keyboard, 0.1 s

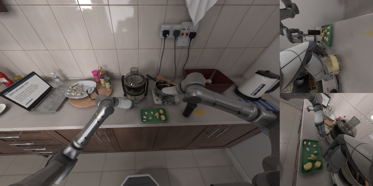R 156 468 398, 0 100 0, -85 0 53, 0, tips 22 47 87, 19 51 134, 6 47 80, -11 44 71. L -70 549 469, 20 65 74, -97 0 26, 69, tips 12 -9 134, 25 -93 136, 7 -96 135, -11 -96 131. Base. Head -3 43. Camera 600, 0 68 73, 100 0 0

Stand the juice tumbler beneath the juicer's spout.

L> x15 thumb -1 9 2 index 0 -5 1 middle 0 -2 0 ring -1 -2 0
